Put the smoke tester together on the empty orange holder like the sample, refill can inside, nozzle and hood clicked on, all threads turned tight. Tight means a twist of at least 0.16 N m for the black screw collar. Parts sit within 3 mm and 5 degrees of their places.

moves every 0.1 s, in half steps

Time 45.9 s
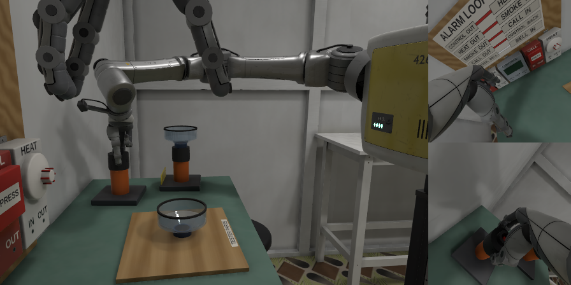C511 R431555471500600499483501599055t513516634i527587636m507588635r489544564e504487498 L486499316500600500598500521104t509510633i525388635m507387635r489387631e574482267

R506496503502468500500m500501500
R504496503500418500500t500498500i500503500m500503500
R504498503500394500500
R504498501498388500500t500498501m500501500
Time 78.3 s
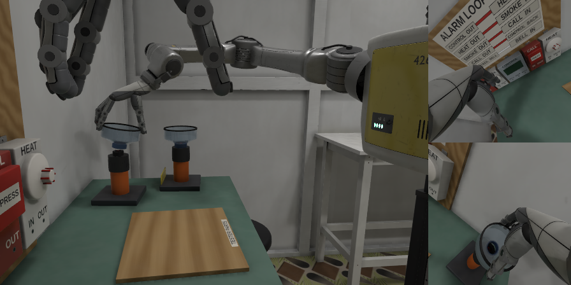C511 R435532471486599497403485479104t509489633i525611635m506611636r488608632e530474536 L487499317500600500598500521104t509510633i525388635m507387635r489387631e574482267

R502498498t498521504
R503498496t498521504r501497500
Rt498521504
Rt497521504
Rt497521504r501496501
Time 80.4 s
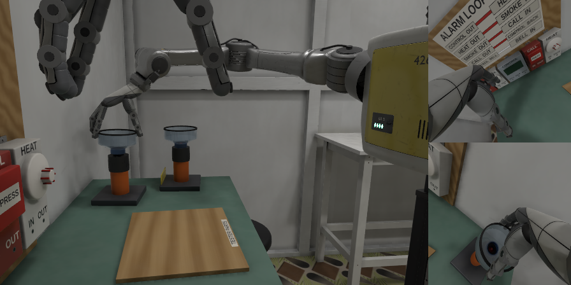C511 R431536470499600497402499478104t509489633i525611635m506611636r489608631e525476531 L487499317500600500598500521104t509510633i525388635m507387635r489387631e574482267

R498504498504500490500t497521503
R502504498503500496500t497521503m501492500
R504506501t497520503
R504508501t497520503i499490502m500491500
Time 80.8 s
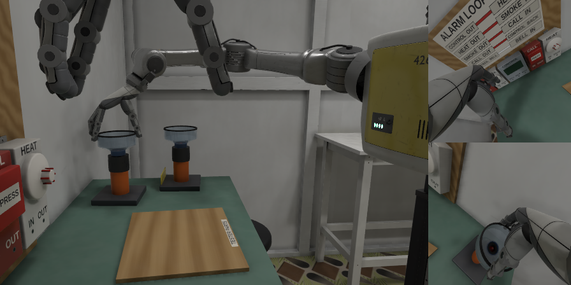C511 R431537470502600499402502478104t509490633i525612635m507611636r488608632e523477529 L487499317500600500598500521104t509510633i525388635m507387635r489387631e574482267

R504512501t497520504
R502516500t497520504m500491501
R502518500t497521504i499493502r501497500
R502524500t497521504i499494502m500492501
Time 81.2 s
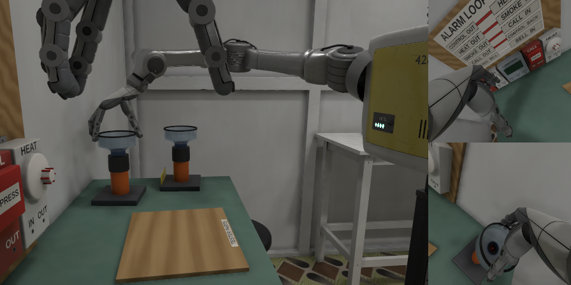C511 R431537469502600499402502478104t508488632i525610635m506611636r489608631e523477529 L487499316500600500598500521104t509510633i525388635m507387635r489387631e574482267

R502528502t497521504
R502530502t500524505i499490503m500493501r500497500
R504534503t500524505
R504538503t500524505
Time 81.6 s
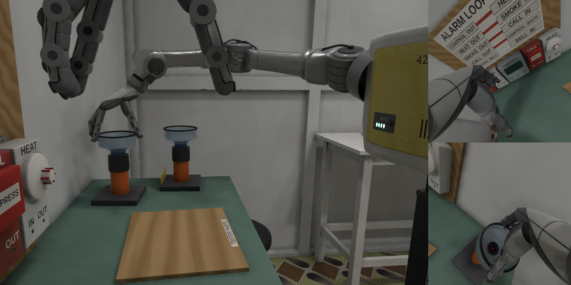C511 R431538469501600498402501478104t508487632i525612635m506610636r488607631e523478529 L487499316500600500598500521104t509510633i525388635m507387635r489387631e574482267

R500502502500500498500t500525505m500494500r500497501
Rt500525505
Rt500524505r501496501
Rt501526505i499492502r501498500
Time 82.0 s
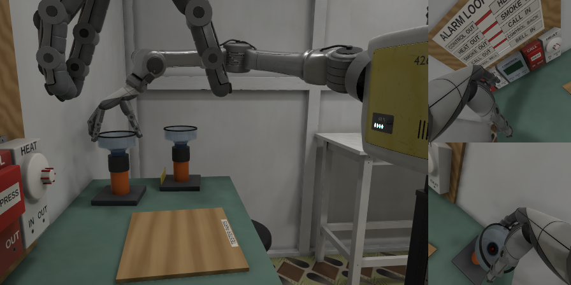C511 R431537469502600498402501478104t508487632i525610636m506609635r488606632e523478529 L487499317500600500598500521104t509510633i525388635m507387635r489387631e574482267

R504504501t501526505
Rt501525505i499491502
R504504501t500525505
R506500501t500525505
R506498501t500525505
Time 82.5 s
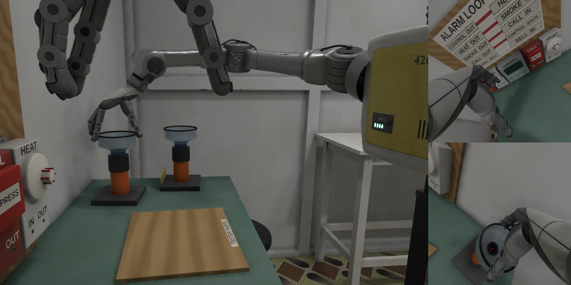C511 R431537469502600498402501478104t508488632i526611635m506610635r488607631e523477530 L487499317500600500598500521104t509510633i525388635m507387635r489387631e574482267

R504494501t500524505
Rt500524505
R504494501t501524505
Rt501525505
Rt501524505i498489503
Rt501524505
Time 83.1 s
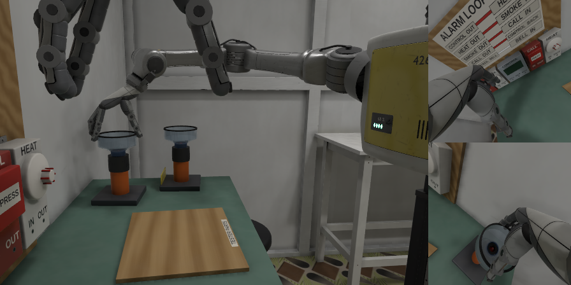C511 R431537470502600498402502478104t509488632i526611635m506610635r488607631e523477530 L487499317500600500598500521104t509510633i525388635m507387635r489387631e574482267

Rt500514504i499494502m500496501r500498500
R504498501t500502501i500499500m500499500r500499500
R504500501t500499500i500501500m499500500r500501500
Rt500499500i500501500m500501500
R504494501500498498500t500499500i500502500r500501500
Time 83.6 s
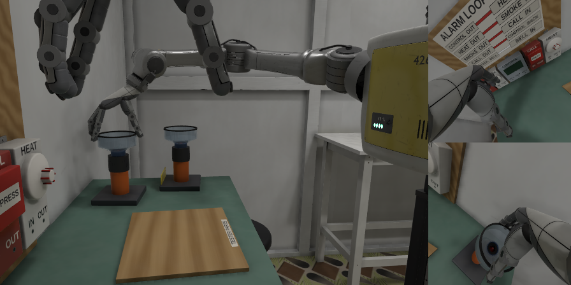C511 R431537470502600498402502478104t508486632i526613635m506612635r488608631e523477530 L487499317500600500598500521104t509510633i525388635m507387635r489387631e574482267

R504484501i500502499m500501500r500501500
R506468499t499495497i500504498m500504498r500504500
R516446499t499495497i499508496m500509495r500509498
R533430497t500497498i499511495r500510496
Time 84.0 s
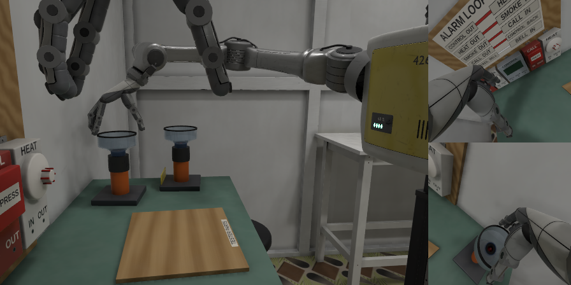C511 R432531470503600498403502477104t508483630i526614634m506617633r488613631e524475530 L487499317500600500598500521104t509510633i525388635m507387635r489387631e574482267

R559428498i500509496m500503498
R579434499t500501500
R591444499
R591456499
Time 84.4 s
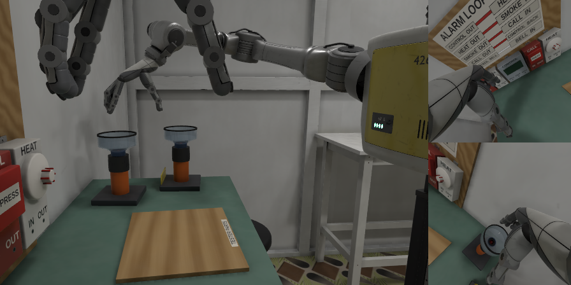C511 R448517469502600499403501477104t508483629i525618633m506620631r488620627e534467537 L487499317500600500598500521104t509510633i525388635m507387635r489387631e574482267

R585470498
R573484498500500498500
R549498498
R527506498
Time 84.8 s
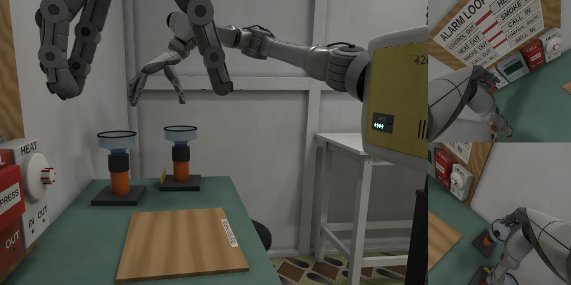C511 R463513469502600499403501477104t508483629i525618633m506620631r488620627e542464543 L487499317500600500598500521104t509510633i525388635m507387635r489387631e574482267

hold
hold
hold
hold
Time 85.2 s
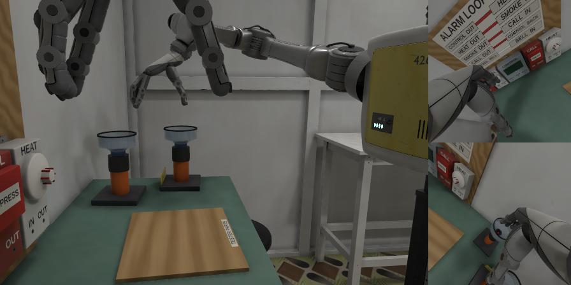C511 R464514469503600499403502477104t508483629i525618633m506620631r488620627e543464543 L487499317500600500598500521104t509510633i525388635m507387635r489387631e574482267

hold
hold
hold
hold
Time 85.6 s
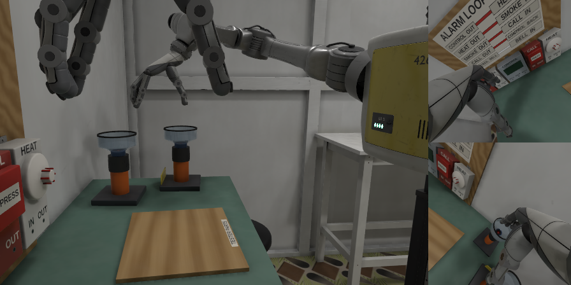C511 R464514469503600499403502477104t508483629i525618633m506620631r488620627e543464543 L487499317500600500598500521104t509510633i525388635m507387635r489387631e574482267

hold
hold
hold
hold
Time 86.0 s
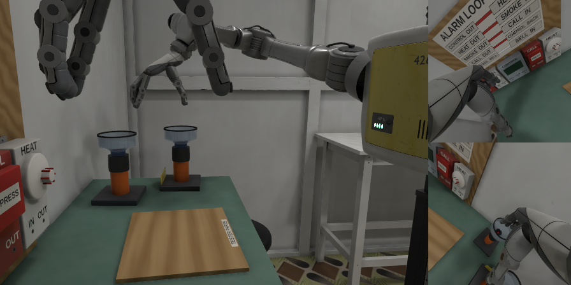C511 R464514469503600499403502477104t508483629i525618633m506620631r488620627e543464543 L487499317500600500598500521104t509510633i525388635m507387635r489387631e574482267

done
